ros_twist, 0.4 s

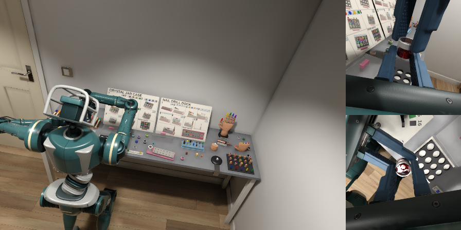R 374 68 220, 1 3 -100, 86 -50 -1, 24. L 374 67 187, 25 -97 0, -97 -25 2, 23. Base. Camera -845 -467 1369, 78 -3 -63, 9 -98 16

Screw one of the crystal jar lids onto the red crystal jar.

right_twist: {linear: {x: 0.000, y: -0.002, z: -0.004}, angular: {x: -0.07, y: 0.00, z: 0.00}}
right_gripper: {position: 0.000}
left_twist: {linear: {x: 0.000, y: 0.000, z: 0.000}, angular: {x: 0.00, y: 0.00, z: 0.00}}
left_gripper: {position: 0.000}
cmd_vel: {linear: {x: 0.000, y: 0.000}, angular: {z: 0.000}}
